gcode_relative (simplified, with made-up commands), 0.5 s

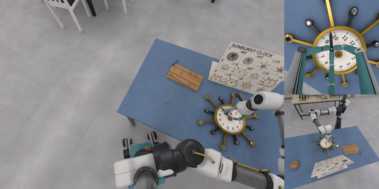R 197 -616 893, 1 1 -100, -33 -94 -1, 9, tips 0 -11 199, 10 5 199, -9 6 199. Base. Camera 134 -24 1754, 35 -7 -93, -22 -98 -1

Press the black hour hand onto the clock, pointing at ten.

G91 G1 X-19.2 Y-19.2 Z0.6 A-0.1 B0.0 C3.9 S0.0
